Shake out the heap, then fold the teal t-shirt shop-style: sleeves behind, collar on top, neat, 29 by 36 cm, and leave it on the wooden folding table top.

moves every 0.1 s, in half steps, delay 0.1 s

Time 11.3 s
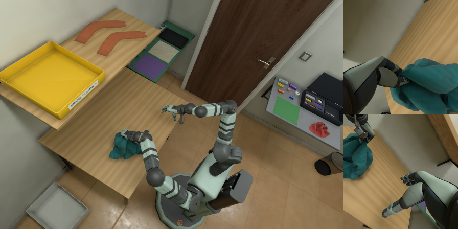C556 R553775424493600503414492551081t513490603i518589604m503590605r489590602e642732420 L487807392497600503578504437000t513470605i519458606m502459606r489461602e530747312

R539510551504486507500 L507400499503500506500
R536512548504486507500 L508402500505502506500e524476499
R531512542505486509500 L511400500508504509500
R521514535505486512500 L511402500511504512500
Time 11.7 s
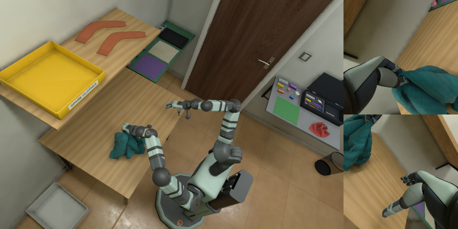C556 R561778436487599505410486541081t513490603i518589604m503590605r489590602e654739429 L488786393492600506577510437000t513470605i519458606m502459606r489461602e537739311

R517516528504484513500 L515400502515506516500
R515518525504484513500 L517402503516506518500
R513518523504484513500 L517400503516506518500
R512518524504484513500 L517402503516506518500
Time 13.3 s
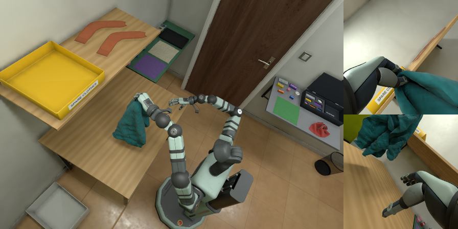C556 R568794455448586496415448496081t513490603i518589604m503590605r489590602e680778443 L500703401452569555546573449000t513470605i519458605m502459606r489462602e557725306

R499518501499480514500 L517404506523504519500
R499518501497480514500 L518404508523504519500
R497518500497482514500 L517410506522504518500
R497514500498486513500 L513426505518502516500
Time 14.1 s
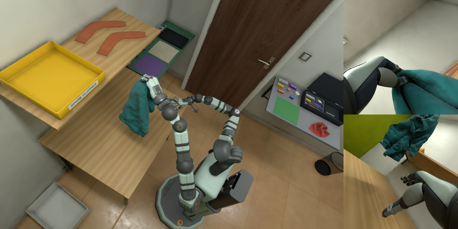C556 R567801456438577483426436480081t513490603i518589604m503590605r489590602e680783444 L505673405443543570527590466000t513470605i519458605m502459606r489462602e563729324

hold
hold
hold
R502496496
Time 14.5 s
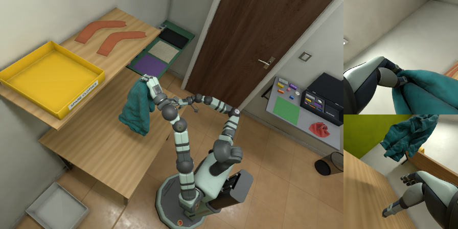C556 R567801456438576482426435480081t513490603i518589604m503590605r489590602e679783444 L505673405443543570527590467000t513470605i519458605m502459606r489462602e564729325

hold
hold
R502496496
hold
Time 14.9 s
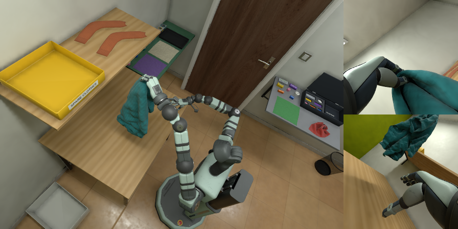C556 R567800455438576482426435480081t513490603i518589604m503590605r489590602e680783444 L505673405443543570527590467000t513470605i519458605m502459606r489462602e564729325

hold
L496522496501500499500
L499540496
L505544490501500501500e451490423
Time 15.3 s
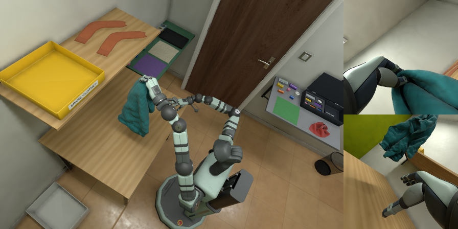C556 R567800456438576482426435480081t513490603i518589604m503590605r489590602e680783444 L504676406443543570527590467000t513470605i519458605m502459606r489462602e562728321

R500498494 L505546490e452504446
L504548496e455510460
L503548500e461514470
L501554499e454520471
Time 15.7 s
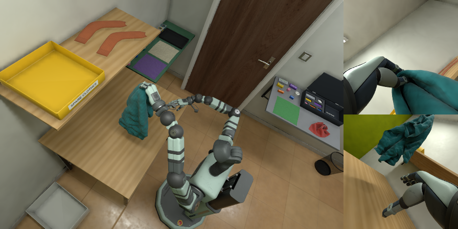C556 R567800455438576482426435480081t513490603i518589604m503590605r489590602e680783444 L504686405443542570527591467000t513470605i519458605m502459606r489462602e552727307

L500588494e439530458
L499624493i496522488e434538449
L499580493
L501470499
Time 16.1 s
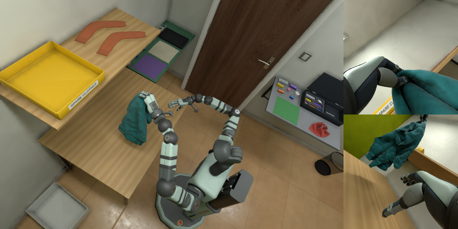C556 R567800455438576482426436480081t513490603i518589604m503590605r489590602e680783444 L504706404443542570527591467000t512470605i519458606m502459606r489462602e541733298

L508396500
R506498500501500501500 L513394499
R503498497 L503412497
L494420497
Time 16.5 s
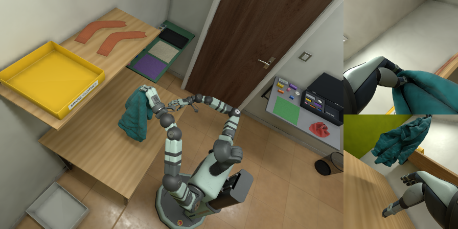C556 R567800456438576482427435479081t513490603i518589604m503590605r489590602e680783444 L505689405443542570527591467000t512470605i518458606m502459606r489462602e547729304

L495450494
L502510493
L500558492e445514450
L498578489e434524447
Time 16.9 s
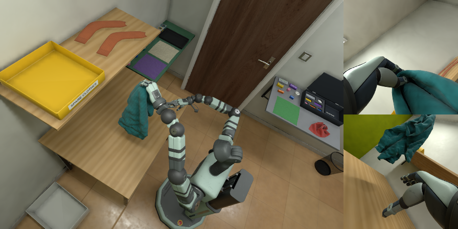C556 R567800456438576482427435479081t513490603i518589604m503590605r489590602e680783444 L505684406443543570526590467000t512470605i518458606m502459606r489462602e553728310

L497578491
L501602499
L506632500
L503562497
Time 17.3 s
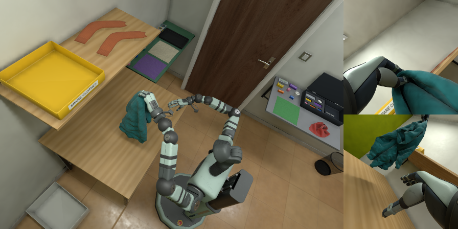C556 R567800455438576482427435479081t513490603i518589604m503590605r489590602e680783444 L504705405443542570527591467000t512470605i518458606m502459606r489462602e541733299

L500436494e522486523
L507372496e549468550
L510380496
L504400499
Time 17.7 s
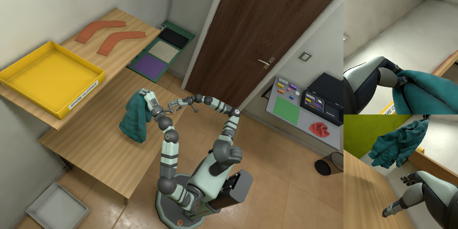C556 R567800455438576482427435479081t513490603i518589604m503590605r489590602e680783444 L504695405443542570527591467000t512470605i518458606m502459606r489462602e542732301

L497428497
L496496493e508496500
L496558493e462512456
L496588490e443524447
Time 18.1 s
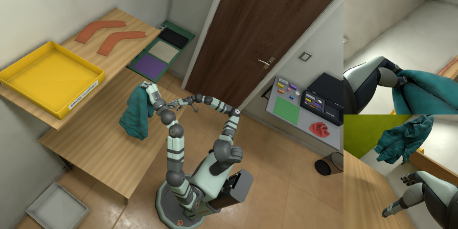C556 R567800456438576482427435479081t513490603i518589604m503590605r489590602e680783444 L505687405443543570527590467000t512470605i518458606m502459606r489462602e551728308

L499598493e444530454
L503624497e444536457
L504618499
L503516497
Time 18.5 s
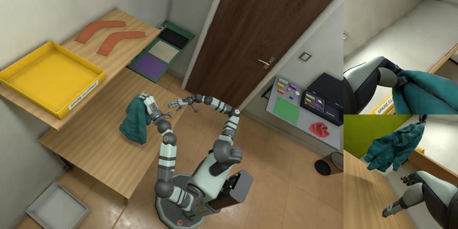C556 R567800455438576482427435479081t513490603i518589604m503590605r489590602e680783444 L504711405443542570527591467000t512470605i518458606m502459606r489462602e539734297

L502400496
L509360495
L507374496
L500406497
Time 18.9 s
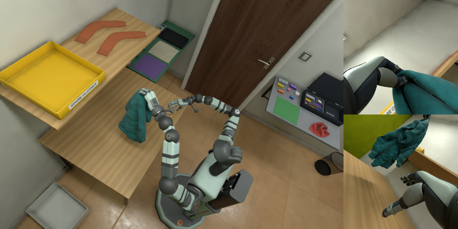C556 R567800455438576482427435479081t513490603i518589604m503590605r489590602e680783444 L505694405443542570527591467000t512470605i518458606m502459606r489462602e544731300

L496488496
L496564493
L495602491
L497610491
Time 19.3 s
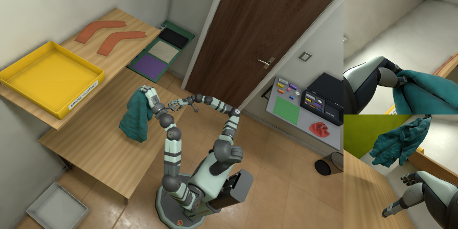C556 R567800455438576482427435479081t513490603i518589604m503590605r489590602e680783444 L504695405443542570527591467000t512469605i518458606m502459606r489462602e546730303

L504606496e453532467
L506568497
hold
hold
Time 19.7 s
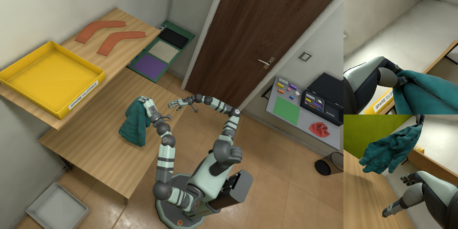C556 R566800455438576482427435479081t513490603i518589604m503590605r489590602e680783444 L504713405443542570527591467000t512469605i518458606m502459606r489462602e537735295

L502496496
hold
hold
hold
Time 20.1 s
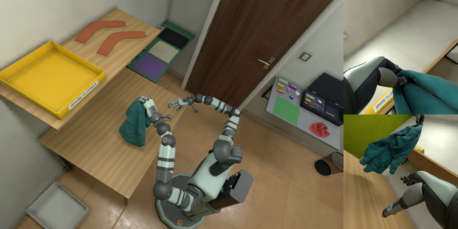C556 R567800455438576482427435479081t513490603i518589604m503590605r489590602e680783444 L505713405443542570527591467000t512469605i518458606m502459606r489462602e537735295

hold
hold
hold
hold
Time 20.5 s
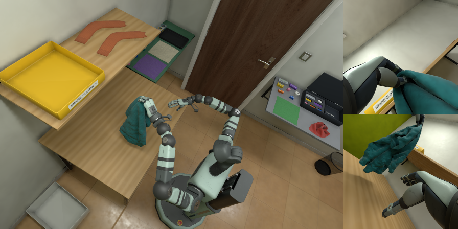C556 R567800455438576482427435479081t513490603i518589604m503590605r489590602e680783444 L505713405443542570527591467000t512469605i518458606m502459606r489462602e537735295

L500498494
hold
hold
L500498494
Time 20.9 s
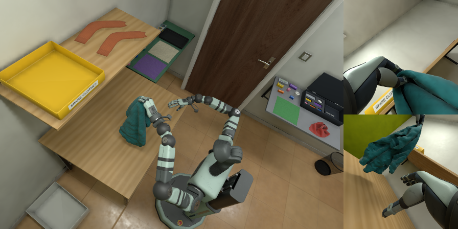C556 R567800455438576482427435479081t513490603i518589604m503590605r489590602e680783444 L504713405443542570527591467000t512469605i518458606m502459606r489462602e537735295

hold
hold
hold
L502498496
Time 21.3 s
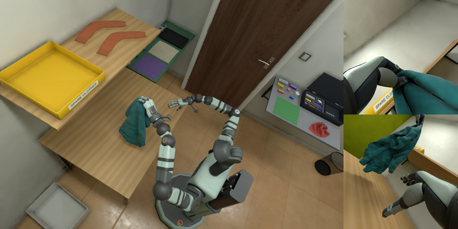C556 R567800455438576482427435479081t513490603i518589604m503590605r489590602e680783444 L504713404443542570527591467000t512469605i518458606m502459606r489462602e537735295

hold
hold
hold
hold
hold
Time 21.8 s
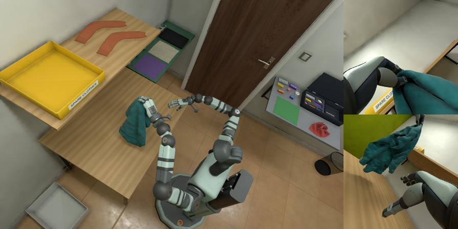C556 R567800455438576482427435479081t513490603i518589604m503590605r489590602e680783444 L504713404443542570527591467000t512469605i518458606m502459606r489462602e537735295

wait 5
R495502494494502497500
R488508490488506492500
R481512485481510488500
R475516482478512485500
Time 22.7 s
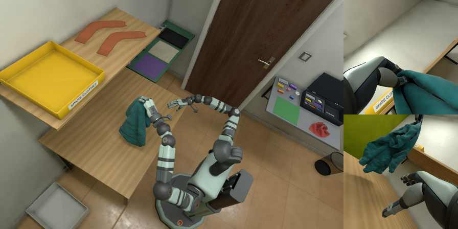C556 R565801455439577480425436484081t513490603i518589604m503590605r489590602e679782444 L505713404443542570527591467000t512469605i518458606m502459606r489462602e537735295

R472518482474514483500
R472520482474514483500
R472520482474514483500
R472520482474514483500
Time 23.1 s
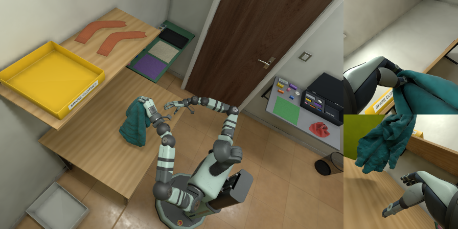C556 R559806451447579470416446504081t513490603i518589604m503590605r489590602e673778446 L504713404443542570527591467000t512469605i518458606m502459606r489462602e537735295

R472518482472514485500e467494509
R472518482474514486500
R475520482475514485500
R474518481474512483500
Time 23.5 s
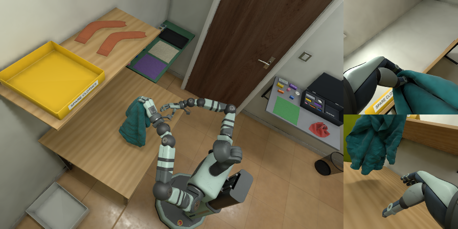C556 R554810448452578460412457521081t513490603i518589604m503590605r489590602e668777447 L504713404443542570527591467000t512469605i518458606m502459606r489462602e537735295

R472520482474512483500
R472520482474514483500
R472520482474514483500
R471518481474514486500r500499500
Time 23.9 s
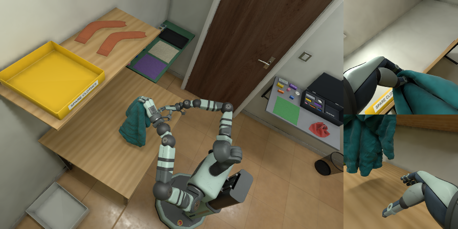C556 R548814444457575449411473536081t513490603i518589604m503590605r489590602e661775448 L504713404443542570527591467000t512469605i518458606m502459606r489462602e537735295

R466520472473514492500t500501500i500499500m500499500
R459518464473514498500m500498500r500499500
R451518456470512503500t500505501i500496501m500496500r500498500
R445516450470512509500t500503501m500499500
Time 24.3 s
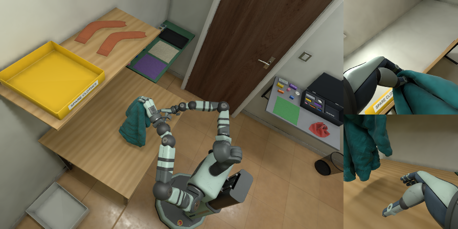C556 R540819439456566439414488549081t513491603i518588604m503589605r489589602e652775449 L504713404443542570527591467000t512469605i518458606m502459606r489462602e537735295

R443518447470514512500t500503501i500497501r500497500
R443516447470514512500t500503500i500497500m500498500r500499500
R443518447470514512500t500502500i500499500m500499500r500496500
R444516448473512512500t500507501i500497501m500498500r500496500
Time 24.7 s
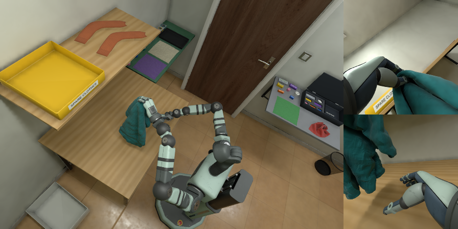C556 R526822427445546430420495560077t513495604i518583605m503586605r490586602e638782450 L504713404443542570527591467000t512469605i518458606m502459606r489462602e537735295

R454514456478510509500t500501500i500499500r500499500e449542495
R467508468484508506500i500498500m500496500r500498500e462532494
R484504482490506504500t500506501i500497500m500498500r500499500
Rt500499500i500501500r500499500
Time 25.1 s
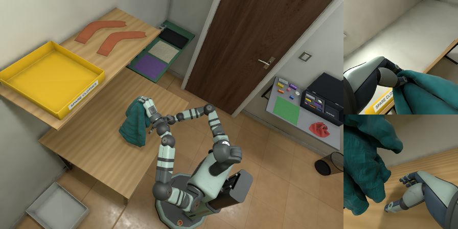C556 R517825419438532428424500565073t513498605i518582606m503585605r490583602e631787449 L504713404443542570527591467000t512469605i518458606m502459606r489462602e537735295

Rt500501500i500501500m500499500
Rt500497499m500498500
hold
Rm500499500
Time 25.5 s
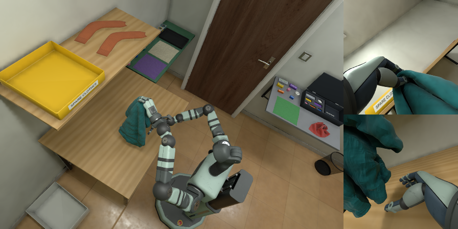C556 R516825418437531428425500566071t513499605i518582606m503582605r490582602e631788449 L504713404443542570527591467000t512469605i518458606m502459606r489462602e538735295

Rt500499500
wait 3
R501500499
hold
R500500497i500499500r500499500
R495500488
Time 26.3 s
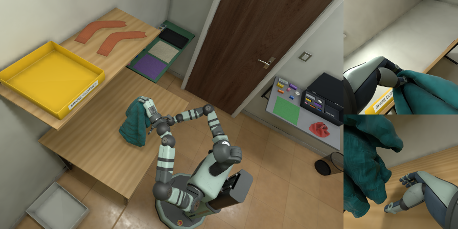C556 R516825419437531428425500566072t513497605i518582606m503582605r490582602e631788449 L504713404443542570527591467000t512469605i518458606m502459606r489462602e538735295

R489504480t500501500m500499500
R480506470t500503500r500499500
R473508462t500508501i500497500m500498500r500499500
R470510459t500501500i500501500m500499500
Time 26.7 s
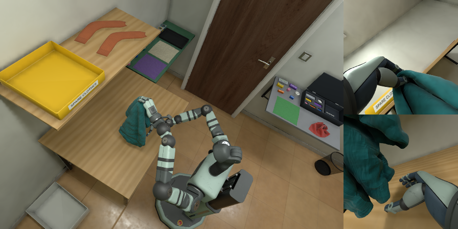C556 R513826414437531428425500566069t513499605i518581606m503581605r490581602e627788448 L504713404443542570527591467000t512469605i518458606m502459606r489462602e538735295

R473510459t500505500i500498500m500498500r500498500
R473510459t500498499i500500499
R475510461t500501500i500499500
R479508468t500497500i500499500
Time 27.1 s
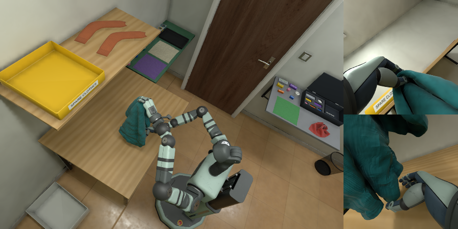C556 R507829406437531428425500566064t513502605i518579605m503579605r490580602e619790445 L504713404443542570527591467000t512469605i518458606m502459606r489462602e538735295

R485504478
R493502487i500499500
hold
hold
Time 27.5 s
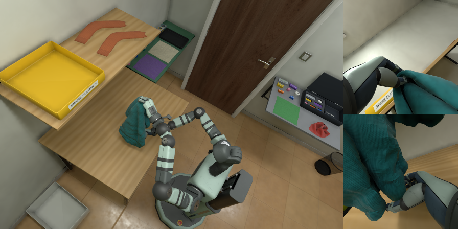C556 R504830402437531428425500566066t513500605i518578606m503579605r490579602e614791443 L504713404443542570527591467000t512469605i518458606m502459606r489462602e538735295

hold
hold
Rm500499500r500499500
Rt500504500i500496500m500495500r500496500
Rr500495500
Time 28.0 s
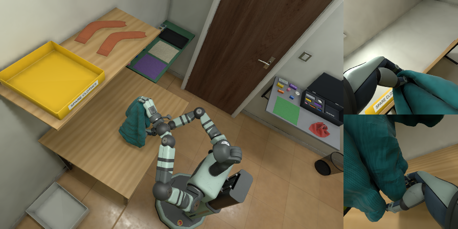C556 R504830402437531428425500566066t513500605i518578606m503578605r490579602e614791443 L504713404443542570527591467000t512469605i518458606m502459606r489462602e538735295

Rt500504500i500496500m500495500r500495500
Rt500504500i500496500m500495500r500495500
Rt500504500i500496500m500495500r500495500
Rt500504500i500496500m500495500r500495500
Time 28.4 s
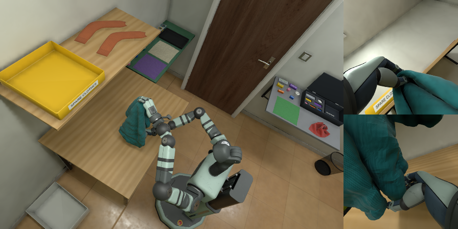C556 R504830402437531428425500566055t513505605i517573606m504572605r490573602e614791443 L504713404443542570527591467000t512469605i518458606m502459606r489462602e538735295

Rt500504500i500496500m500495500r500495500
Rt500504500i500495500m500495500r500495500
Rt500504500i500495500m500495500r500495500
Rt500504500i500495500m500495500r500495500
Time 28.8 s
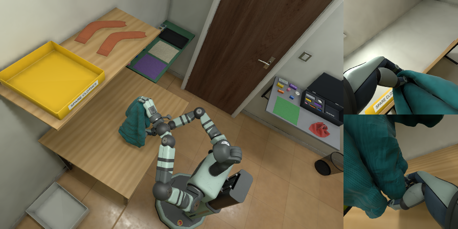C556 R504830402437531428425500566045t513509605i517567606m504566605r490567602e614791443 L504713404443542570527591467000t512469605i518458606m502459606r489462602e538735295

Rt500504500i500495500m500495500r500495500
Rt500504500i500494500m500495500r500495500
Rt500505500i500494500m500495500r500495500
Rt500505500i500494500m500495500r500495500
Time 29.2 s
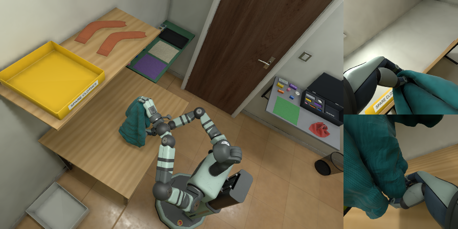C556 R504830402437531428425500566034t513514605i517561606m504560605r490561602e614791443 L504713404443542570527591467000t512469605i518458606m502459606r489462602e538735295

Rt500505500i500494500m500495500r500495500
Rt500505500i500494500m500495500r500495500
Rt500505500i500494500m500495500r500495500
Rt500506500i500494500m500495500r500495500
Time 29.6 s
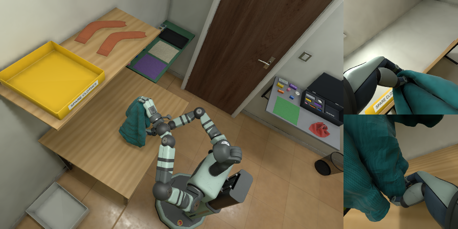C556 R504830402437531428425500566022t513519605i517554606m504554605r490555602e614791443 L504713404443542570527591467000t512469605i518458606m502459606r489462602e538735295

Rt500506500i500494500m500495500r500495500
Rt500506500i500494500m500495500r500495500
Rt500506500i500493500m500495500r500495500
Rt500506500i500493500m500495500r500495500
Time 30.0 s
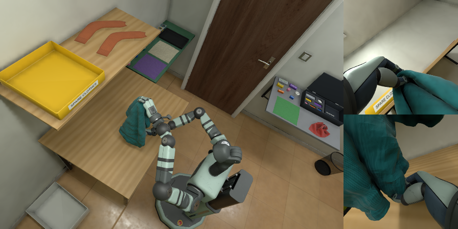C556 R504830402437531428425500566009t513526605i517547606m504548605r490549602e614791443 L504713404443542570527591467000t512469605i518458606m502459606r489462602e538735295

Rt500506500i500493499m500495500r500495500
Rt500506500i500494498m500495500r500495500
Rt499507499m500494499r500495500
Rt500508498m500497499r500495500
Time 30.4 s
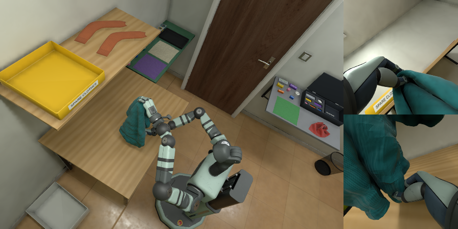C556 R504830402437531428425500566000t513529606i518541605m504542606r490542603e614791443 L504713404443542570527591467000t512469605i518458606m502459606r489462602e538735295

Rt502521492i499489495m500494497
Rt504533484i497482491m501491495
Rt505539478i496479488m501489493
Ri494480489
